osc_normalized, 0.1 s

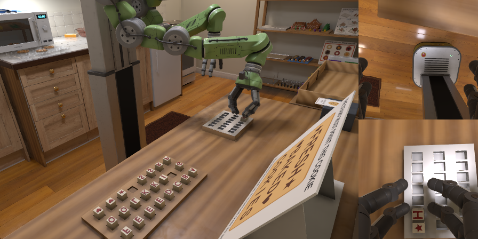R 572 -110 71, -6 -45 -89, -99 16 -1, 25, tips 18 -20 147, 18 20 146, -18 20 147, -18 -20 146. L 344 182 127, 0 0 -100, 0 -100 0, 126, tips 18 74 147, 18 -74 147, -18 -74 147, -18 74 147. Base. Camera 773 -978 486, -42 78 -46, 89 46 -2

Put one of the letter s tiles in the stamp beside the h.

[-0.041, -0.127, 0.006, 0.000, 0.000, 0.000, 0.61, 0.000, 0.000, 0.000, 0.000, 0.000, 0.000, 0.000, 0.000, 0.000, 0.000, 0.000, 0.000, 0.000, 0.000, 0.000, 0.000, 0.000, 0.000, -1.00, 0.000, 0.000, 0.000, 0.000, 0.000, 0.000, 0.000, 0.000, 0.000, 0.000, 0.000, 0.000, 0.000, 0.000, 0.000]
